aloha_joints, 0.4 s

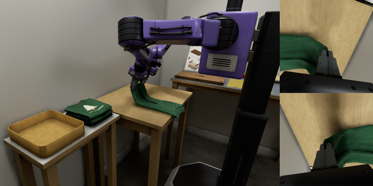R joints 104 23 55 108 -97 -59 20, 502 -37 835, 38 11 -92, -92 0 -38, 3. L joints 90 40 69 114 -102 -71 13, 499 90 836, 38 -12 -92, 92 0 39, 4. Torso joints 734. Base. Camera -11 920 1149, 46 -82 -34, -87 -50 4
[1.576, 0.696, 1.206, 1.982, -1.779, -1.232, 0.222, 0.04, 1.819, 0.397, 0.957, 1.881, -1.687, -1.032, 0.352, 0.04, 0.734, 0.000, 0.000, 0.000]

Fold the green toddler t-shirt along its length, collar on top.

[1.587, 0.727, 1.190, 2.079, -1.887, -1.262, 0.331, 0.05, 1.841, 0.420, 0.951, 1.983, -1.817, -1.072, 0.503, 0.04, 0.733, 0.000, 0.000, 0.000]
